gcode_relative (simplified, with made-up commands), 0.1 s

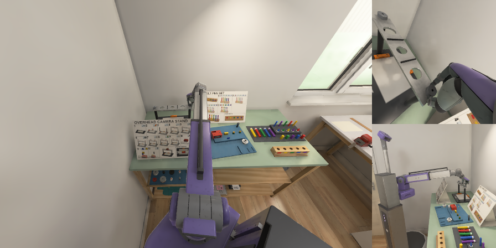R 579 -588 1047, 0 0 -100, 94 -34 0, 6, tips 11 28 122, 19 64 123, 7 34 81, -8 30 75, -17 32 65. Base. Head -49 44. Camera 11 107 1668, 48 -54 -69, -75 -66 0

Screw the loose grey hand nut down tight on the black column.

G91 G1 X0.0 Y0.0 Z0.0 A0.0 B0.0 C0.0 S0.0
M100 (thumb) -2.1 -8.9 2.0
M100 (index) -1.6 8.7 2.1
